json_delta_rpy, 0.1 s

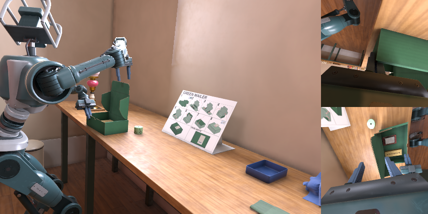R 535 -6 1099, 17 -1 -98, -98 1 -17, 60. L 375 112 839, -1 -70 -72, 100 0 -1, 3. Base. Camera -254 -1270 1226, 64 74 -19, 76 -64 8

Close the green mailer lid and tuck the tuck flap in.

{"right": {"position": {"x": 0.1, "y": 0.4, "z": -1.9}, "rotation": {"roll": 0.3, "pitch": 0.0, "yaw": -0.1}, "grip": 0.18}, "left": {"grip": 0.00}}
